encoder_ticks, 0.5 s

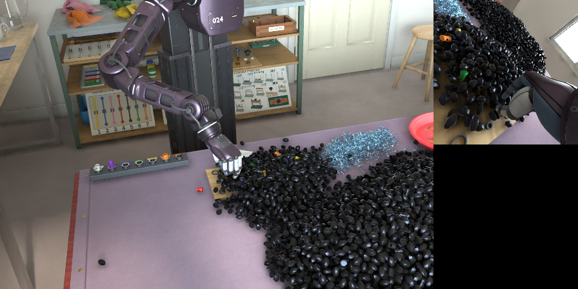R joints 32 55 -56 96 45 -42 23, 498 -242 47, 0 0 -100, 95 32 0, 7, tips 13 25 104, 13 53 105, 5 37 63, -8 34 56, -18 33 50. Torso joints 664. Base. Camera 1402 -781 733, -76 42 -49, 52 85 -7
2416,2679,1416,3138,2557,1569,2307,7,13,25,104,13,53,105,5,37,63,-8,34,56,-18,33,50,664,0,0,2048

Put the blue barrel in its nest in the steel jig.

2429,2640,1414,3121,2537,1548,2316,7,13,25,104,13,54,105,5,37,63,-8,34,56,-18,33,49,664,0,0,2048
